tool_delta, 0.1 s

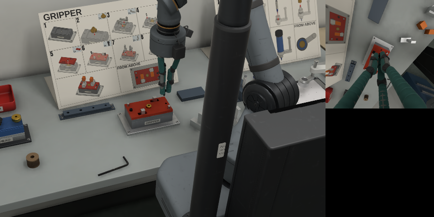R 46 844 1166, 0 100 0, 100 0 0, 8. Base. Camera 951, 3 62 78, 100 -5 0

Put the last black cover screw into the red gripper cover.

R498507517499500491492
